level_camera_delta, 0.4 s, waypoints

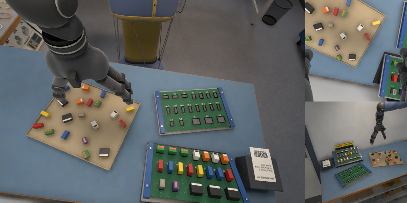R -122 386 199, 0 100 0, 100 0 5, 152, tips 0 -92 177, 15 90 178, -15 90 178. Camera 657, 8 90 43, 100 -9 0

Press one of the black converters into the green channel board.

R553500494500493500500t500500500i500500500m500500500
